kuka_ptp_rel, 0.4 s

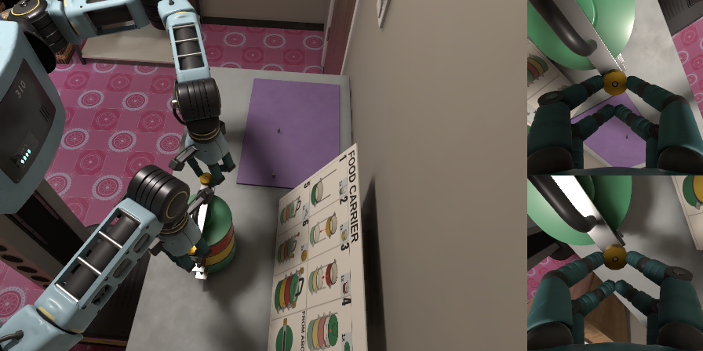R joints 87 49 -79 111 -89 99 -84, 441 -173 199, 0 0 -100, 83 -56 0, 21, tips 18 -18 131, 19 19 131, -19 7 127, -19 -6 127. L joints 99 19 -93 90 -81 89 -143, 462 18 198, 0 0 -100, -83 56 0, 20, tips 18 18 131, 19 -19 131, -19 -7 127, -19 6 127. Torso joints 690. Base. Camera 617 -453 916, -5 55 -83, 100 9 0

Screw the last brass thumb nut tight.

R: PTP_REL {A1 -0.14, A2 -0.02, A3 0.21, A4 0.22, A5 -0.04, A6 0.09, A7 2.72}
R: GRIP(6.4)
R: SET_thumb({thumb_x 0.5, thumb_y -4.7, thumb_z 0.6})
R: SET_index({index_x 0.0, index_y 7.1, index_z 2.1})
R: SET_middle({middle_x 0.0, middle_y 6.3, middle_z 2.2})
R: SET_ring({ring_x 0.0, ring_y -6.6, ring_z 1.6})
L: PTP_REL {A1 0.19, A2 -0.13, A3 -0.05, A4 0.10, A5 -0.19, A6 0.05, A7 -2.16}
L: GRIP(6.0)
L: SET_thumb({thumb_x 0.1, thumb_y 3.3, thumb_z 1.3})
L: SET_index({index_x 0.0, index_y -6.2, index_z 3.0})
L: SET_middle({middle_x 0.0, middle_y -5.5, middle_z 2.4})
L: SET_ring({ring_x 0.0, ring_y 4.8, ring_z 2.2})
